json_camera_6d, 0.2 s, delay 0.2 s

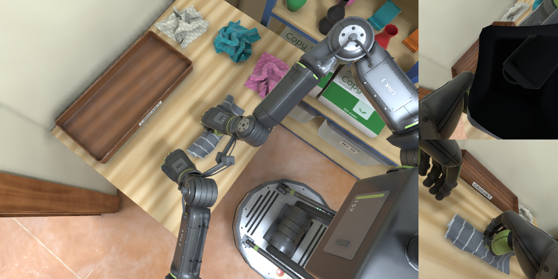R 10 -31 918, -5 22 97, -77 -63 10, 2, tips 16 42 121, 21 57 123, 4 61 124, -13 59 122, -28 61 109. L -75 81 859, -1 26 97, 62 76 -19, 26, tips 15 -26 125, 21 -67 125, 4 -68 125, -12 -68 122, -28 -69 110. Base. Camera 933, 1 -25 -97
{"right": {"position": [0.010, -0.031, 0.918], "rotation": [-0.632, 0.747, -0.203, -0.773, -0.626, 0.104], "gripper": 0.002, "thumb": [0.016, 0.042, 0.121], "index": [0.021, 0.057, 0.123], "middle": [0.004, 0.061, 0.124], "ring": [-0.013, 0.059, 0.122], "little": [-0.028, 0.061, 0.109]}, "left": {"position": [-0.075, 0.081, 0.859], "rotation": [0.781, -0.602, 0.166, 0.624, 0.757, -0.194], "gripper": 0.026, "thumb": [0.015, -0.026, 0.125], "index": [0.021, -0.067, 0.125], "middle": [0.004, -0.068, 0.125], "ring": [-0.012, -0.068, 0.122], "little": [-0.028, -0.069, 0.110]}, "base": [0.000, 0.000, 0.000]}

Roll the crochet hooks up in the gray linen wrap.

{"right": {"position": [0.012, -0.030, 0.917], "rotation": [-0.633, 0.748, -0.199, -0.770, -0.634, 0.067], "gripper": 0.001, "thumb": [0.016, 0.044, 0.120], "index": [0.021, 0.055, 0.123], "middle": [0.004, 0.059, 0.124], "ring": [-0.013, 0.057, 0.121], "little": [-0.028, 0.059, 0.109]}, "left": {"position": [-0.075, 0.081, 0.859], "rotation": [0.781, -0.602, 0.166, 0.624, 0.757, -0.194], "gripper": 0.026, "thumb": [0.015, -0.027, 0.125], "index": [0.021, -0.067, 0.125], "middle": [0.004, -0.068, 0.125], "ring": [-0.012, -0.068, 0.122], "little": [-0.028, -0.069, 0.110]}, "base": [0.000, 0.000, 0.000]}
